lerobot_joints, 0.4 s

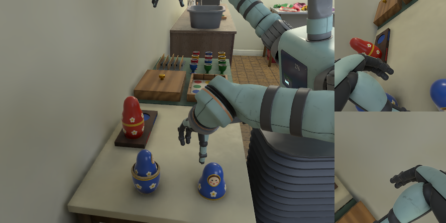R joints 137 78 -79 94 -119 110 -168, 533 -223 405, 0 0 -100, 100 0 0, 81, tips 13 -10 103, 18 89 104, 3 90 105. L joints 95 100 -81 117 138 -57 -22, 476 274 131, 2 1 -100, -43 90 0, 66, tips 13 0 105, 20 -79 105, 5 -78 106. Torso joints 152. Base. Camera 531 755 508, 1 -87 -49, -100 -1 -1
{"right_j1.pos": 137.1, "right_j2.pos": 77.5, "right_j3.pos": -78.8, "right_j4.pos": 93.9, "right_j5.pos": -119.2, "right_j6.pos": 110.3, "right_j7.pos": -168.2, "right_grip.pos": 100, "right_thumb_x.pos": 12.6, "right_thumb_y.pos": -10.3, "right_thumb_z.pos": 103.3, "right_index_x.pos": 17.8, "right_index_y.pos": 89.0, "right_index_z.pos": 104.3, "right_middle_x.pos": 3.4, "right_middle_y.pos": 89.6, "right_middle_z.pos": 105.3, "left_j1.pos": 95.1, "left_j2.pos": 99.9, "left_j3.pos": -80.6, "left_j4.pos": 116.5, "left_j5.pos": 138.2, "left_j6.pos": -57.0, "left_j7.pos": -21.9, "left_grip.pos": 82, "left_thumb_x.pos": 12.7, "left_thumb_y.pos": 0.0, "left_thumb_z.pos": 104.5, "left_index_x.pos": 20.5, "left_index_y.pos": -78.6, "left_index_z.pos": 105.1, "left_middle_x.pos": 5.4, "left_middle_y.pos": -78.4, "left_middle_z.pos": 105.7, "t1.pos": 151.8, "forward.pos": 0.0, "left.pos": 0.0, "turn_left.pos": 0.0}

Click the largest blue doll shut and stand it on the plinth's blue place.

{"right_j1.pos": 137.1, "right_j2.pos": 77.4, "right_j3.pos": -78.8, "right_j4.pos": 93.8, "right_j5.pos": -119.2, "right_j6.pos": 110.2, "right_j7.pos": -168.2, "right_grip.pos": 100, "right_thumb_x.pos": 12.6, "right_thumb_y.pos": -10.3, "right_thumb_z.pos": 103.3, "right_index_x.pos": 17.8, "right_index_y.pos": 89.0, "right_index_z.pos": 104.3, "right_middle_x.pos": 3.4, "right_middle_y.pos": 89.6, "right_middle_z.pos": 105.3, "left_j1.pos": 91.1, "left_j2.pos": 107.3, "left_j3.pos": -81.0, "left_j4.pos": 125.9, "left_j5.pos": 137.6, "left_j6.pos": -52.3, "left_j7.pos": -24.9, "left_grip.pos": 82, "left_thumb_x.pos": 12.8, "left_thumb_y.pos": 0.0, "left_thumb_z.pos": 104.5, "left_index_x.pos": 20.4, "left_index_y.pos": -78.8, "left_index_z.pos": 105.1, "left_middle_x.pos": 5.3, "left_middle_y.pos": -78.6, "left_middle_z.pos": 105.7, "t1.pos": 151.8, "forward.pos": -0.1, "left.pos": -0.1, "turn_left.pos": 0.0}
